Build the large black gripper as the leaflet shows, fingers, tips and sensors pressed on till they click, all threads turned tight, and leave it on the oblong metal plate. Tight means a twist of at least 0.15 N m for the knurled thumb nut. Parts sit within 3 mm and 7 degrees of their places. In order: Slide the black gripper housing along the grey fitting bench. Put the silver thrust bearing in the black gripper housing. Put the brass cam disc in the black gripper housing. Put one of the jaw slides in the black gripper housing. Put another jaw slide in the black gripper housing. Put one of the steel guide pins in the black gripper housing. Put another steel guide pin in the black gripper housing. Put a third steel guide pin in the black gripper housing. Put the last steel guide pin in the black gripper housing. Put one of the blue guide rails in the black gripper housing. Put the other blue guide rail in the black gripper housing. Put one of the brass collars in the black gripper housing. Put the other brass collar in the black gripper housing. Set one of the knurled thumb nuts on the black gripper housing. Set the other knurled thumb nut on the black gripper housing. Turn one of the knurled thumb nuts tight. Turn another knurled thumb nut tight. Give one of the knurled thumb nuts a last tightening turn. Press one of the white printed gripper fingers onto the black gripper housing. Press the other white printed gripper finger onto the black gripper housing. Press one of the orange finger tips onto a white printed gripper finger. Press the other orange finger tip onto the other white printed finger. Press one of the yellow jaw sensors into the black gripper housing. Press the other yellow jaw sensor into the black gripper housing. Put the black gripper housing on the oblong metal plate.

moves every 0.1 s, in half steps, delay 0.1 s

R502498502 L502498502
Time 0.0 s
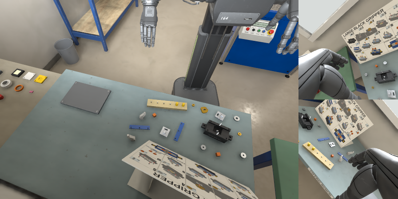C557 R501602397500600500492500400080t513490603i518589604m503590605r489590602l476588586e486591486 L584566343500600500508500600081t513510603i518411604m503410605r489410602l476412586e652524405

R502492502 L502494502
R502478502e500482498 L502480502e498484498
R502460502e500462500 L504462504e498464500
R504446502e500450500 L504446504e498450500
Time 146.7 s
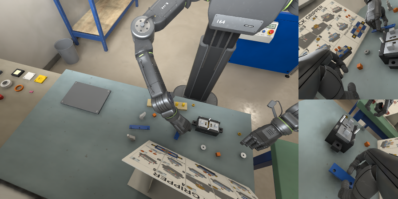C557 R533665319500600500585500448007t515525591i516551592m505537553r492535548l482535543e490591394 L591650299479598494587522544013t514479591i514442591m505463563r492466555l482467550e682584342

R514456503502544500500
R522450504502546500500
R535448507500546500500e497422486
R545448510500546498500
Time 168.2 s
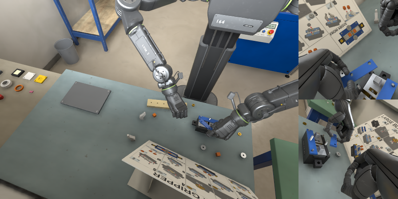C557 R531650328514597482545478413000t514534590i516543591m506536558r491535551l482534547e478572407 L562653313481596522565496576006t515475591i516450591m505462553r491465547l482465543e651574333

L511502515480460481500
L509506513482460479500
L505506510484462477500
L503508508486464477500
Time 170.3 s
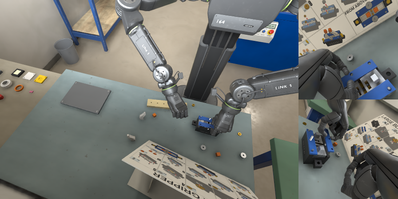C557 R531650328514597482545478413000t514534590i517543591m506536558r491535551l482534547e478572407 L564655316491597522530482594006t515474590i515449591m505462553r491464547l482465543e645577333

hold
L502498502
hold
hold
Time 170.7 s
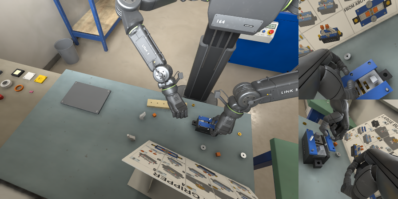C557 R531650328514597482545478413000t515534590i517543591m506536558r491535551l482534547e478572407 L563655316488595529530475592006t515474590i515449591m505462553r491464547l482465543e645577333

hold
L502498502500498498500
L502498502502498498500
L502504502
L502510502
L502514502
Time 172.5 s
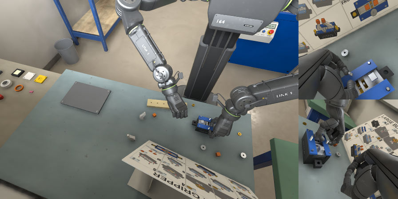C557 R531650328514597482545478413000t515534590i517543591m506536558r491535551l482534547e478572407 L564660316489595530529474592006t515474590i515449591m505462553r491464547l482465543e644581334

L502500502
L502502502t501495497i500503499
Lt500498499i500501500
Lt500501500i500499500
hold
Lt500502500i500498500
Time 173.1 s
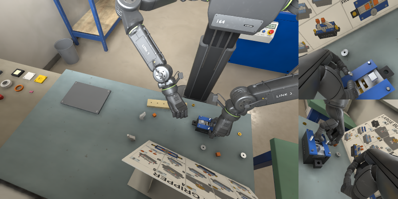C557 R531650328514597482545478413000t515534590i517543591m506536558r491535551l482534547e478572407 L564660316489595530529474592007t515475590i515449591m505462553r491464547l482465543e644581334

Lt500503500i500497500
Lt499505500i499493500m500500501r500501501l500500501
Lt500503500i499493500m500501505r500501504l501502502
Li499496500m500500505r500501503l500501504
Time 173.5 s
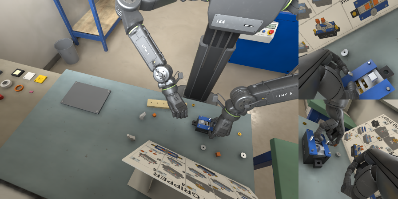C557 R531650328514597482545478413000t515534590i517543591m506536558r491535551l482534547e478572407 L564660316489595530529474592013t514479590i515444591m505462554r492465548l482465543e644581334

Lm500500505r500501505l500501503
L502496502m500500505r500501504
L502482502t499500500r500501504l500500501
L502464504r500500502l500500501e498476496
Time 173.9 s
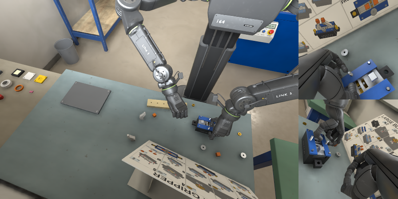C557 R531650328514597482545478413000t515534590i517543591m506536558r491535551l482534547e478572407 L564660316489595530529474592015t515480590i514441591m505463561r492466553l482467547e644580334

L499452512498500498500r500500502l500500501
L496450526494502496500r500500501l500500501
L488460557490502495500l501500501
L481476586486504495500l501500502
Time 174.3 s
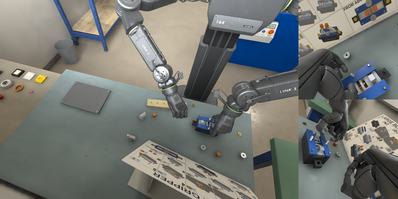C557 R531650328514597482545478413000t515534590i517543591m506536558r491535551l482534547e478572407 L563653318490596528529476593015t514480590i514441591m505463562r492466555l482467548e644575333

L476494608481504493500t500497499i500503499r500500499
L473508616481504493500t501500500i500500501r500499500e438504507
L473522616481504493500i500500501r500499500
L474532608481504493500t500501501r500500501
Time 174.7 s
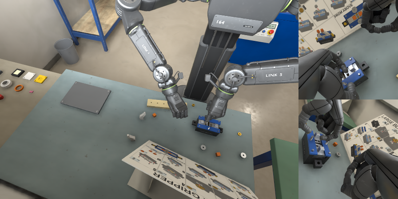C557 R531650328514597482545478413000t515534590i517543591m506536558r491535551l482534547e478572407 L559652335494598518530485594013t514479590i514442592m505463562r492466555l482467550e635575334

L481542588482506495500
L487544565482506495500
L493542541482504495500
L498538524482504495500
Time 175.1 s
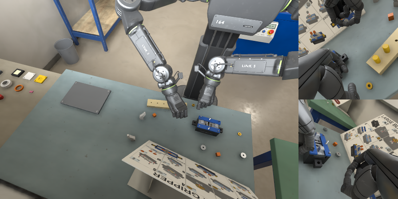C557 R531650328514597482545478413000t515534590i517543591m506536558r491535551l482534547e478572407 L555659349498600507533494594014t514479591i514442592m505463562r492466556l482467550e624582337

L499524512i500500499
L500512506492502499500
Le492494503
hold
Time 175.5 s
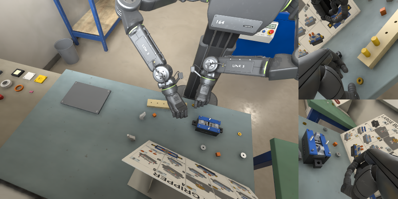C557 R531650328514597482545478413000t515534590i517543591m506536558r491535551l482534547e478572407 L555663351500600500534500594014t514479591i514442591m505463562r492466556l482467550e621584339

hold
hold
L498510504
L492522505
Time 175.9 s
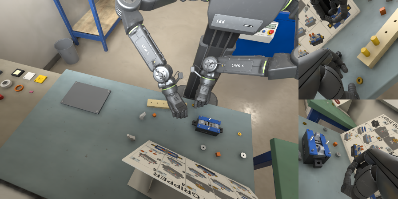C557 R531650328514597482545478413000t515534590i517543591m506536558r491535551l482534547e478572407 L555663351500600499534500594014t514480591i514442591m505463562r492466556l482467550e620583339

L494532504
L496534504
L500530504
L502522502
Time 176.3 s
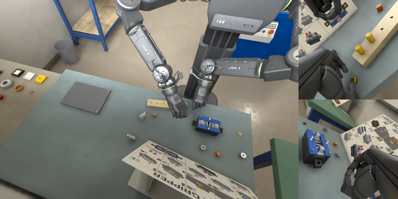C557 R531650328514597482545478413000t515534590i517543591m506536558r491535551l482534547e478572407 L554669351500600500534500594014t514479591i514442591m505463562r492466556l482467550e618588341

L502512502500500500500
hold
hold
hold
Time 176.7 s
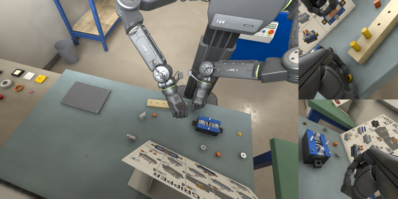C557 R531650328514597482545478413000t515534590i517543591m506536558r491535551l482534547e478572407 L553671351500600500534500594014t514479590i514442591m505463562r492466556l482467550e618589341

Lt501495500i501504501
hold
L504500500i501504501
Li500504501
Lt500499500i500504500
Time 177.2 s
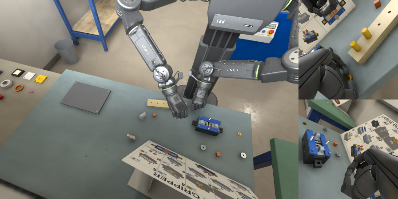C557 R531650328514597482545478413000t515534590i517543591m506536558r491535551l482534547e478572407 L553671351500600499534500594007t515474591i515447591m505463562r492466556l482467550e618589341

Lt500499500i500505500
Lt500498500i500505500
Lt500501500i500501500
Lt500499499i500501499r500500499
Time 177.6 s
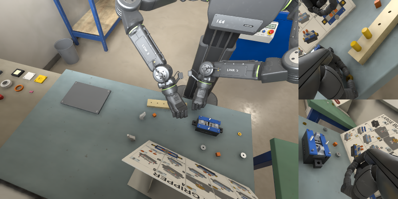C557 R531650328514597482545478413000t515534590i517543591m506536558r491535551l482534547e478572407 L554671351500600500534500594004t515474591i515451591m505463562r492466556l482467550e618589341

Lt500497498i500502498m500500497r500500497l500500498
L502500502
Lt500496499i500503499
Lm500500497r500500498l500500498
Lr500500498
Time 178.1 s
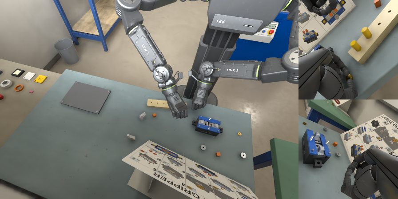C557 R531650328514597482545478413000t515534590i517543591m506536558r491535551l482534547e478572407 L554671351500600500534500594004t515473590i515451591m506463559r492466553l482467548e618589341

Li501504499m500500497r500500498l501500498
Lm500500497r500500498l501499498
hold
L502492502
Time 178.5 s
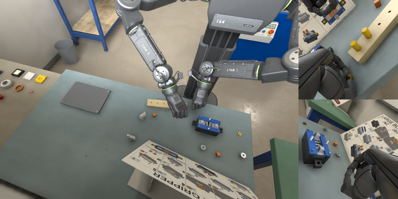C557 R531650328514597482545478413000t515534590i517543591m506536558r491535551l482534547e478572407 L554671351500600500534500594003t514473590i516451591m506463555r492466551l483466545e618589341

L502482502r500499498l500499499
L502470502
L502462500e503470492
L504452496502496500500t501496498i500504498r499499499e501462492
